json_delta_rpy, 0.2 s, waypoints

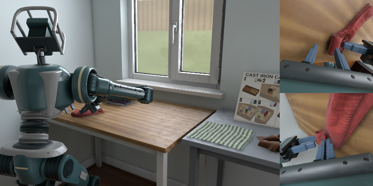R 368 -37 790, 15 77 -61, -11 -60 -79, 3. L 373 47 797, -10 -50 -86, -17 -84 51, 47. Base. Camera -1077 -688 1291, 95 18 -24, 18 -98 -1

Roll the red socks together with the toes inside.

{"right": {"position": {"x": -0.1, "y": 0.0, "z": -0.3}}, "left": {"position": {"x": -1.4, "y": -7.1, "z": -3.5}}, "base": {"forward": 0.1, "left": -0.1, "turn_left": 0.0}}
